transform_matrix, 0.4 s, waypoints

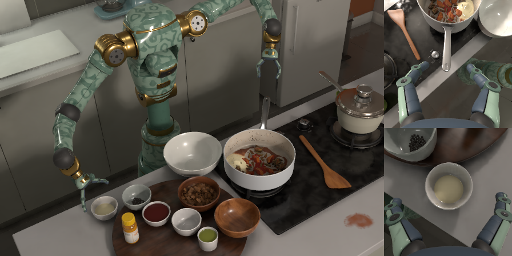R 366 -417 63, 47 32 -82, 56 -83 0, 83, tips 0 -66 85, 0 65 86. L 333 297 243, 41 -40 -82, -70 -72 0, 52, tips 0 32 96, 0 -31 97. Camera 1507 -685 1236, -68 38 -63, 52 85 -5
right matrix: 0.677 0.562 0.474 0.366 0.460 -0.827 0.323 -0.417 0.574 0.000 -0.819 0.063; gripper: 0.083; thumb: 0.000 -0.066 0.085; index: 0.000 0.065 0.086
left matrix: 0.589 -0.695 0.412 0.333 -0.568 -0.719 -0.401 0.297 0.575 0.002 -0.818 0.243; gripper: 0.052; thumb: 0.000 0.032 0.096; index: 0.000 -0.031 0.097

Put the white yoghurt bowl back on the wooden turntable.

right matrix: 0.678 0.563 0.474 0.337 0.460 -0.827 0.324 -0.438 0.574 -0.002 -0.819 0.130; index: 0.000 0.066 0.085
left matrix: 0.589 -0.695 0.412 0.333 -0.568 -0.719 -0.401 0.297 0.575 0.001 -0.818 0.243
